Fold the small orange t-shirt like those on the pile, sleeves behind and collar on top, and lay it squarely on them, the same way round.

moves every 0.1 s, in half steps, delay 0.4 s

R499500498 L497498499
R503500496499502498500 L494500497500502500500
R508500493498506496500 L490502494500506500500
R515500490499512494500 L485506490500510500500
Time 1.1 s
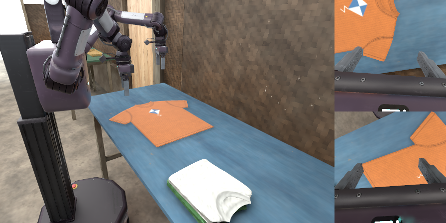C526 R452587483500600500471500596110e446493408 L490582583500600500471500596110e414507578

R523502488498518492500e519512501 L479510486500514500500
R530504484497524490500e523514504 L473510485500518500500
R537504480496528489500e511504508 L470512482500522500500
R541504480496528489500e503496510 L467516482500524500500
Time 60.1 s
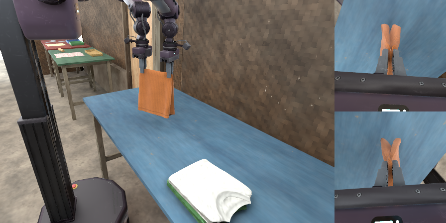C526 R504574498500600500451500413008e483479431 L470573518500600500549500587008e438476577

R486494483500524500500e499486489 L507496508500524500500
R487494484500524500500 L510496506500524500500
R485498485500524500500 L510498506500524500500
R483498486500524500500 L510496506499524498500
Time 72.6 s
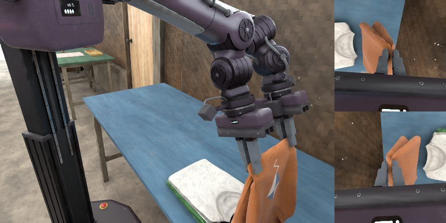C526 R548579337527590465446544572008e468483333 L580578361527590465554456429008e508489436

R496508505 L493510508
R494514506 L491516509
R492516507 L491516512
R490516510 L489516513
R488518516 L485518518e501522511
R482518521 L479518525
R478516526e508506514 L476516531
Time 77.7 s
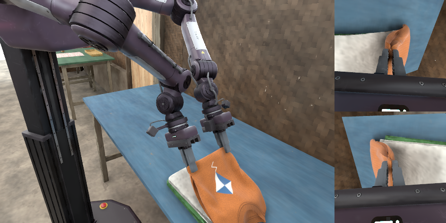C526 R521610372532584456449554567008e471505351 L553610396533584457551446433008e515500481

R485508518497500499500 L483510519
R483512519e500510525 L483512519497500499500e492520518
R481514519498500496500 L483514519496500497500e489524522
R481514519498500496500 L482514521
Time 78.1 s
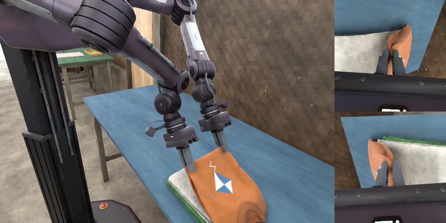C526 R520611374533584456449555567008e471506352 L551611398533583456550445433008e515500482

R481516519496500497500e490530515 L483514519498500496500
R483516519e487532514 L484516516496500497500
R482518517496500497500e488530516 L482518517496500497500
R484518516e486532517 L485518518496500497500
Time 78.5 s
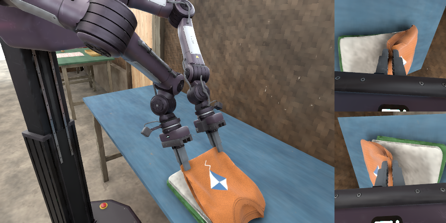C526 R516614379534582455450557566008e471508357 L548614403534582455549443434008e513503487

R485520518496500497500e483534514 L483520519496500497500e485528519
R485520518495500496500e481534515 L486520517495500496500e483530519
R485520518e481532515 L485522518e487524509
R485520515498500496500e482530512 L487520514496500497500e490518503
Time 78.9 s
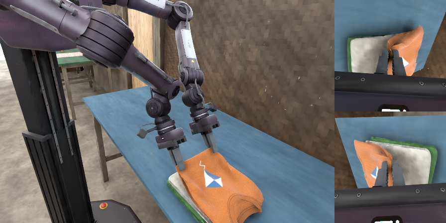C526 R513619383535581453451559564008e468515360 L545618407536581453549441436008e512505490

R486520512498500496500e482528512 L486520512496500497500
R487518509496500497500e483524511 L488518511498500496500
R490514508496498497500e486518512 L491514509498500496500
R492512507e491512509 L490512508
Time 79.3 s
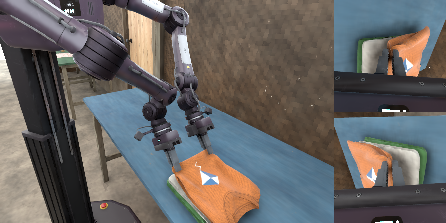C526 R511623387537579451452561563008e464523364 L542623410537579451547439437008e509510494

R492508507 L492508507499500498500
R495504503 L496504502
hold
hold
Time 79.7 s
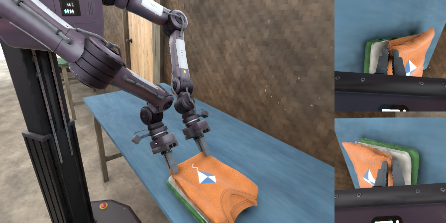C526 R509627389538577449453564561008e460528366 L540627413539577449546436438008e507513495

hold
R497500499499500498500 L496500500
R496502500 L496502500497500499500
R494504501499500498500 L496504502
R494504501 L495504503499500498500
